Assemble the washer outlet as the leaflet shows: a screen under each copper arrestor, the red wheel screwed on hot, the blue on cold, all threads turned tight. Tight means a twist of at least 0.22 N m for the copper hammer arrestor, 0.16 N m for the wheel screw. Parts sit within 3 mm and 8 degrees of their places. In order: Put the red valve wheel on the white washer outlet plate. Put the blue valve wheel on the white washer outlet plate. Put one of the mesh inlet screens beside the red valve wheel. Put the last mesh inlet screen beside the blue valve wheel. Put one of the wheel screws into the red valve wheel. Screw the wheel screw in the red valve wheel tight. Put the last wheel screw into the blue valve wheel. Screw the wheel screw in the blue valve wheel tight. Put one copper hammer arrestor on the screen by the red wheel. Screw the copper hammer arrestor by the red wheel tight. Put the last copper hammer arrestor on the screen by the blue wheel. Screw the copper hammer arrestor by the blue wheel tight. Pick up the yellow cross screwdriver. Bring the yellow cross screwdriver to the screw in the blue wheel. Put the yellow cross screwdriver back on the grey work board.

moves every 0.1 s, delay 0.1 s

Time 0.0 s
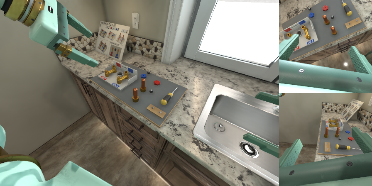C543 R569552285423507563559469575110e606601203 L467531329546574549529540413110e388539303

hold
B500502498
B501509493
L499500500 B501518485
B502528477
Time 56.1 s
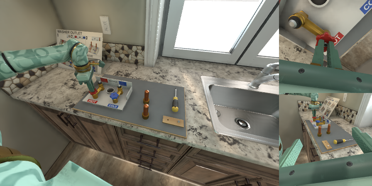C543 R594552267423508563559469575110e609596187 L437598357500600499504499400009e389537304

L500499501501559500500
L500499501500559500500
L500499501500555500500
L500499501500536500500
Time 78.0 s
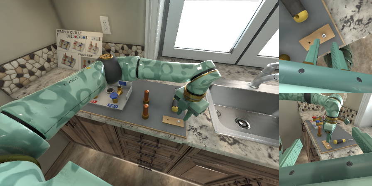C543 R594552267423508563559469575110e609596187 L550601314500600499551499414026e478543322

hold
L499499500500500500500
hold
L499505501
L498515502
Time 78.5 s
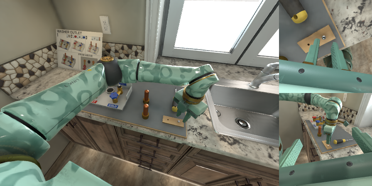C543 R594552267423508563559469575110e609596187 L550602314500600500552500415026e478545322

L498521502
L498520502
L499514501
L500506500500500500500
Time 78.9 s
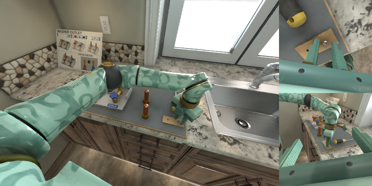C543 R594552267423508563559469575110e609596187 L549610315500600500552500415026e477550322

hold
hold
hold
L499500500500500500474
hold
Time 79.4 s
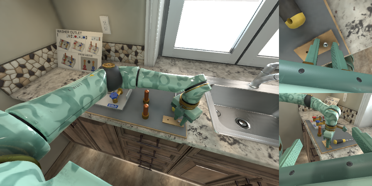C543 R594552267423508563559469575110e609596187 L549611315500600500552500415026e478550322

hold
hold
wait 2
L500496499
L500490499
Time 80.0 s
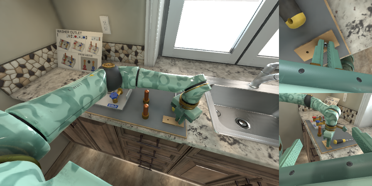C543 R594552267423508563559469575110e609596187 L549611315500600500552500415010e477551322

L500479500500497500500
L498468501500491500500
L492459503500481500500
L482455506500469500500
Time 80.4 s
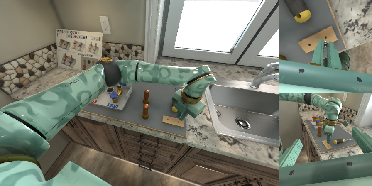C543 R594552267423508563559469575110e609596187 L549601315500600500559500420010e477546322

L471458511499461500500
L461470515499457501500e465494511
L457483517499456501500
L456493517500456501500
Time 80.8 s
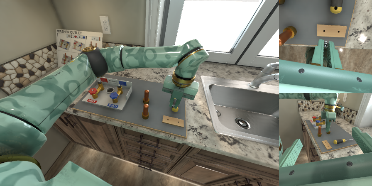C543 R594552267423508563559469575110e609596187 L536586320500600500593500463010e467539326

L456497517500455501500
L457499516500455501500
L458500516499455500500
L458501516499455500500
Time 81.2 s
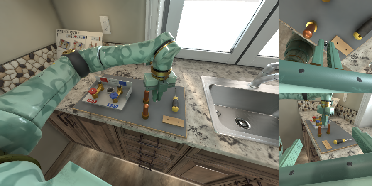C543 R594552267423508563559469575110e609596187 L519585327500600500597500526010e450542329

L458501516500456501500
L459500516500456501500
L459500516500456501500
L457500517500455501500
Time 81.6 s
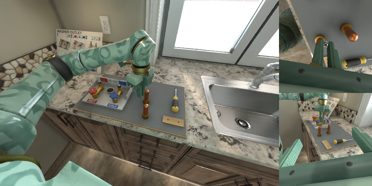C543 R594552267423508563559469575110e609596187 L502585334500600500562500579010e434546328

L455501518500456500500
L452501518500456500500
L451503518500458500500
L453507518500463501500
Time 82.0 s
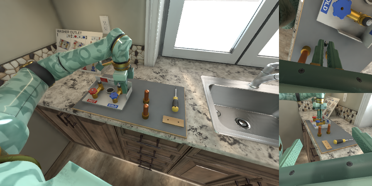C543 R594552267423508563559469575110e609596187 L483585341501600500503500600010e418549323

L461513515500470501500
L473518510500479500500
L486517505500487500500
L495509502
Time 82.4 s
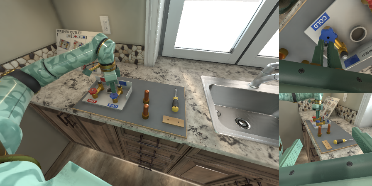C543 R594552267423508563559469575110e609596187 L469591347500600500464500593010e406553317

L499502500
hold
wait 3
L501500500
hold
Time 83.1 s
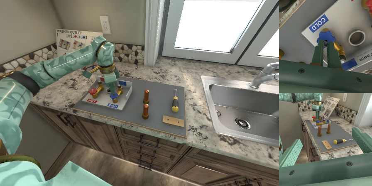C543 R594552267423508563559469575110e609596187 L468593347500600500462500593010e405554316

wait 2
L500501500
L500503500
L500505500
L500505500
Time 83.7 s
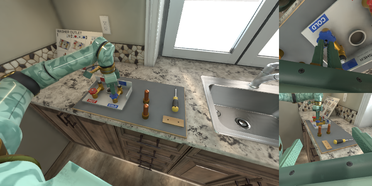C543 R594552267423508563559469575110e609596187 L468593347500600500462500593010e405554316

L500505500
L500505500
L500506500
L500506500
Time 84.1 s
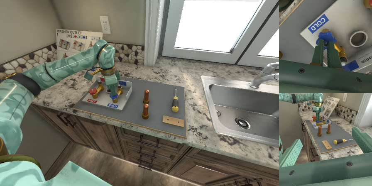C543 R594552267423508563559469575110e609596187 L469596347500600500462500593010e405555316

L500504500
L500499500
hold
hold
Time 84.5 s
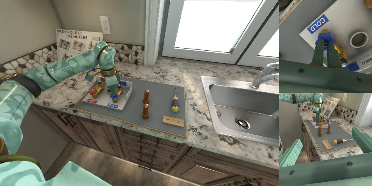C543 R594552267423508563559469575110e609596187 L469597348500600500462500593010e405556316

hold
hold
hold
L500499500500522500500
L500499500500544500500
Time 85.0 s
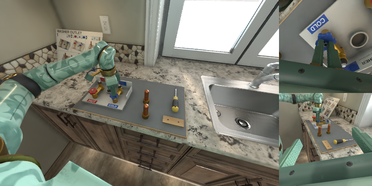C543 R594552267423508563559469575110e609596187 L469597348500600500464500593009e405556315

L500499500500554500500
L500499500500555500500
L500499500501555500500
L500499500501556500500
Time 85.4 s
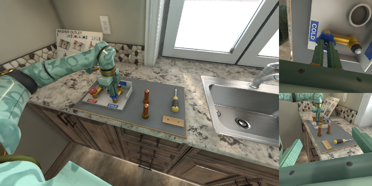C543 R594552267423508563559469575110e609596187 L469597348500600499539501592009e405552316

L500499500501556500500
L500499500500555500500
L500499500500555500500
L500499500501555500500
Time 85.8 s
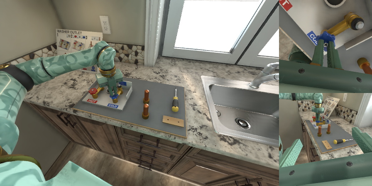C543 R594552267423508563559469575110e609596187 L469597347500600499593500536009e404548316

L500499501501555500500
L500499501501555500500
L500499501501555500500
L500499501501556500500
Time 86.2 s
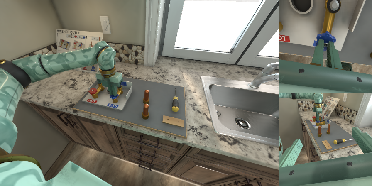C543 R594552267423508563559469575110e609596187 L468597347500600500591500459009e403545316

L500499501500556500500
L500499501500555501500
L500499501501555500500
L501499501501555500500
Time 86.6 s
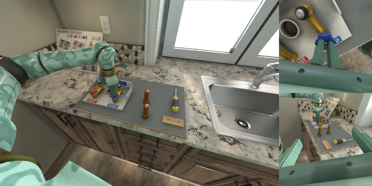C543 R594552267423508563559469575110e609596187 L468597347499600499534500406009e403542316

L501499501501556500500
L501499501500555500500
L501499501500556500500
L501499501501555500500
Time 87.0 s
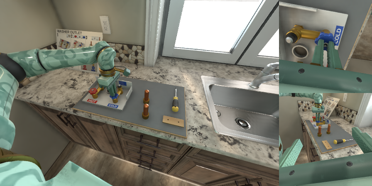C543 R594552267423508563559469575110e609596187 L468597348500600499457499410009e403539316

L501499501501556500500
L501499501500556500500
L501499500500556500500
L501499500500552500500
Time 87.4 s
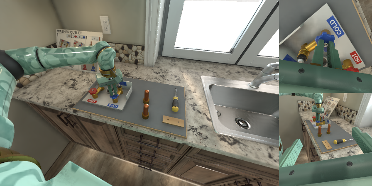C543 R594552267423508563559469575110e609596187 L468597348500600499405500468009e404537316

L500499500501533500500
hold
hold
L500499500500500500500
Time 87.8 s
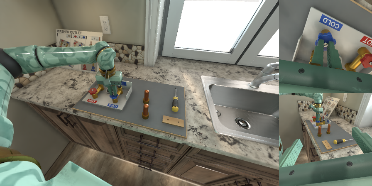C543 R594552267423508563559469575110e609596187 L468597348500600500400500507010e403535316

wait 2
L500499500500476500510
L500499500500451500508
L500499500500440500500
L500499500500440500500
